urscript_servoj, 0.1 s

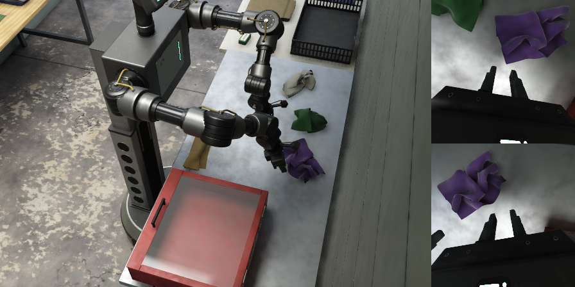R joints 98 11 -126 85 -42 -4 -39, 627 -85 107, 30 17 -94, 42 -91 -3, 30. L joints 99 1 -126 99 -62 -14 24, 539 81 100, 32 10 -94, 29 -96 0, 30. Torso joints 840. Base. Camera 798 -1168 1545, -25 59 -77, 93 36 -3
servoj([1.7040, 0.1917, -2.1919, 1.4832, -0.7398, -0.0712, -0.6814]) # right
rq_move(186) # right
servoj([1.7299, 0.0171, -2.1914, 1.7260, -1.0746, -0.2454, 0.4178]) # left
rq_move(185) # left
set_torso([0.840])
set_base([0.000, 0.000, 0.0000])

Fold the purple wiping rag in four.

servoj([1.6720, 0.1856, -2.1932, 1.3768, -0.6806, -0.0076, -0.8819]) # right
servoj([1.7051, -0.0202, -2.1977, 1.6644, -1.0959, -0.2623, 0.4556]) # left
set_torso([0.839])
set_base([0.000, 0.000, -0.0003])
